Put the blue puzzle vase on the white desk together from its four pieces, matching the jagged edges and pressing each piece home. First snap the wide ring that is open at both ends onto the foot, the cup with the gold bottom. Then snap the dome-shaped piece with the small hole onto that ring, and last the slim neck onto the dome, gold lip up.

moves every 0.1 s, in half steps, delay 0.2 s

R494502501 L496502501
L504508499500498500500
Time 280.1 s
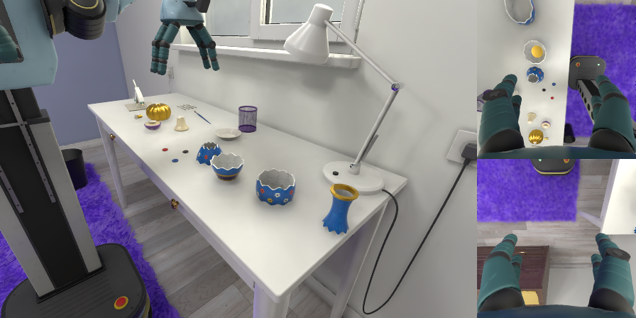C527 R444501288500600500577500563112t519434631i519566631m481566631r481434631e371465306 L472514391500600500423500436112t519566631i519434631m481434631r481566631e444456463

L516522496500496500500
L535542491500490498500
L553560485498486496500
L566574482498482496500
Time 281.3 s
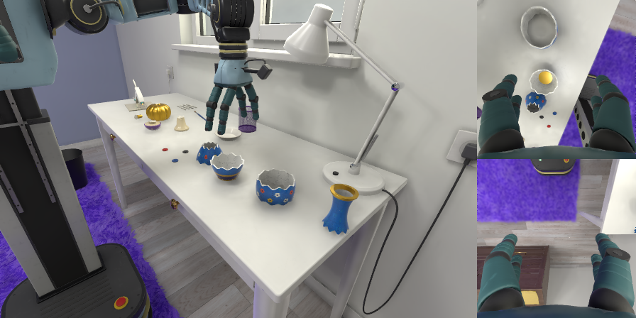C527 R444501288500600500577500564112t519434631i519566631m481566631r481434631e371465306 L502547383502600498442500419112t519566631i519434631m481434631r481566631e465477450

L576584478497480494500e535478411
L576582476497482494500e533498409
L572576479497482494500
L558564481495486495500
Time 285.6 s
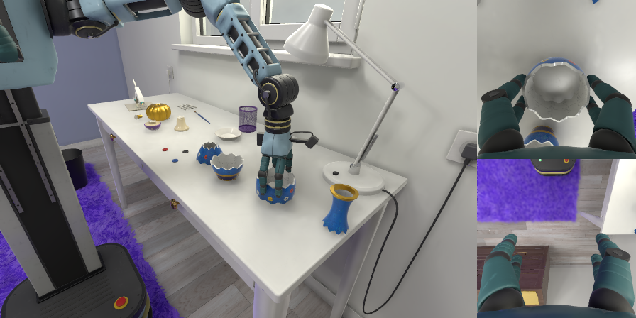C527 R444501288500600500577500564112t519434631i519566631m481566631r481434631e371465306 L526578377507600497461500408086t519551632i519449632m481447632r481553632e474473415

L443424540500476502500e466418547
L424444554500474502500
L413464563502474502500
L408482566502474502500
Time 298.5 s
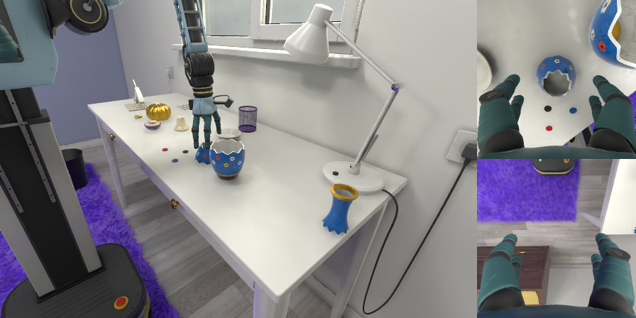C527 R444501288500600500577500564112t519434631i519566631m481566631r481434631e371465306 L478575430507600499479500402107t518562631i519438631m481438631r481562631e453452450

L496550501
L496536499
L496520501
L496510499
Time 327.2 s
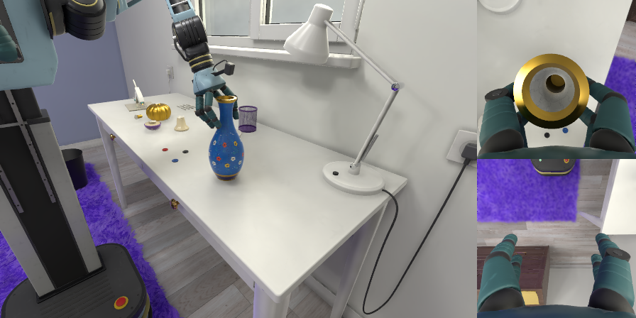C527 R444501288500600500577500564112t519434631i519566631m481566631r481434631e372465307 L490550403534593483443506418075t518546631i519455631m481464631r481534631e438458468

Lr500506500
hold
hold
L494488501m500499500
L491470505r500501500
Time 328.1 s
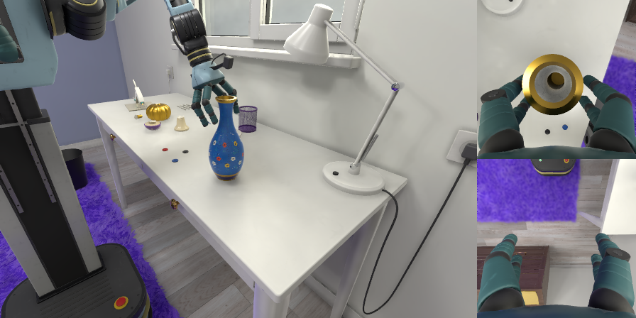C527 R444501288500600500577500564112t519434631i519566631m481566631r481434631e372465306 L489543404534593483443506418076t518546631i519454631m481454631r481546631e431455469

L483404510e452544538
L485406508500500502500e471558538
L489410507e492562529
L489418505e507558521
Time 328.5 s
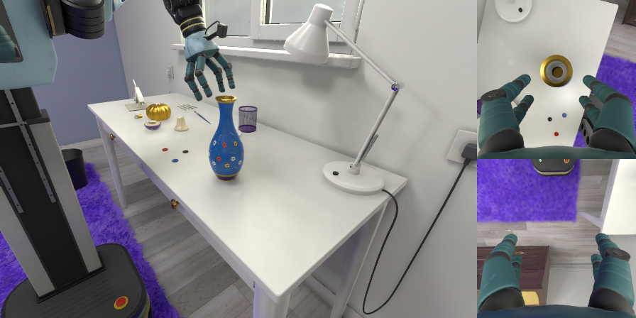C527 R444501288500600500577500563112t519434631i519566631m481566631r481434631e372465306 L486526406534592483443506418076t518546631i519454631m481454631r481546631e421460475

L492436503e514540512
L492458503
L496478502
L496492501
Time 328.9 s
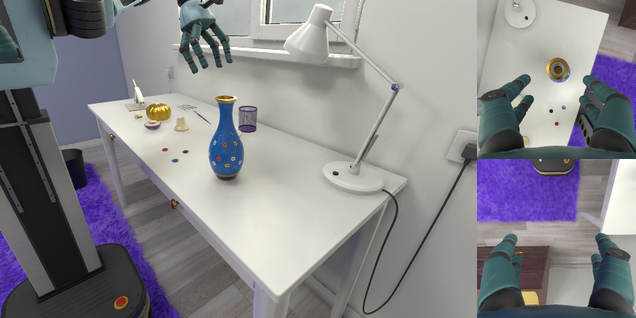C527 R444501288500600500577500564112t519434631i519566631m481566631r481434631e372465307 L484512407534593483443506418076t518546631i519454631m481454631r481546631e421468478

hold
hold
hold
hold
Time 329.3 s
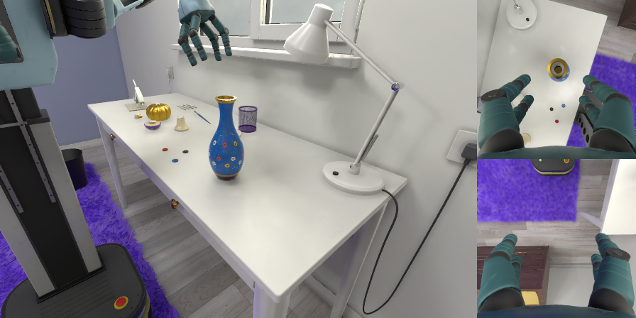C527 R444501288500600500577500564112t519434631i519566631m481566631r481434631e372465307 L484510407533593483443506418076t518546631i519454631m481454631r481546631e422468478

hold
hold
hold
hold
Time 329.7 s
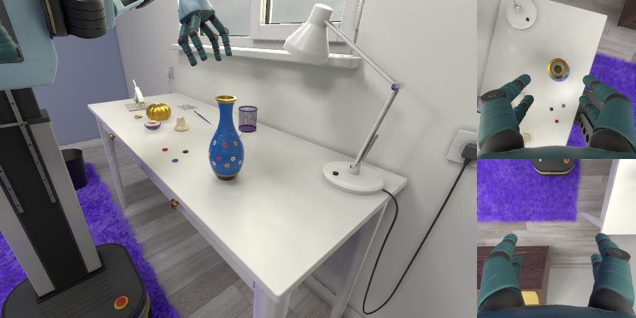C527 R444501288500600500577500564112t519434631i519566631m481566631r481434631e372465307 L484510407533593483443506418076t518546631i519454631m481454631r481546631e422468478

hold
hold
hold
hold
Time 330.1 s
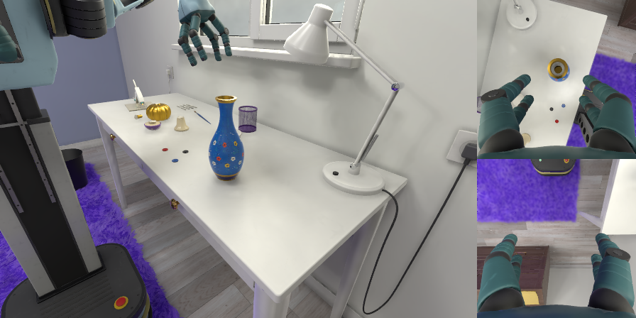C527 R444501288500600500577500564112t519434631i519566631m481566631r481434631e372465307 L484510407533593483443506418076t518546631i519454631m481454631r481546631e422468478

done
